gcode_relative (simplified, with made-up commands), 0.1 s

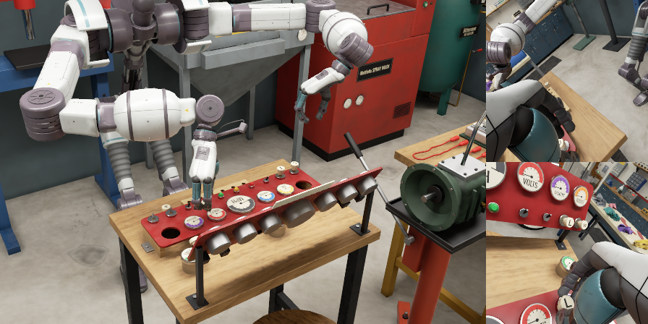R 784 -70 934, 1 0 -100, 76 -65 1, 17, tips 21 39 153, 34 76 155, 8 75 154. L 619 390 1031, 0 -1 -100, 17 99 -1, 30, tips 21 -32 153, 34 -83 155, 9 -83 154. Base. Camera 1916 -585 1806, -75 42 -51, 47 88 3

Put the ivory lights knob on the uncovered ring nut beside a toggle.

T1 G91 G1 X-13.4 Y-15.5 Z0.2 A0.2 B0.2 C1.5 S2.0
T2 G91 G1 X0.0 Y0.0 Z0.0 A0.0 B0.0 C0.0 S30.0
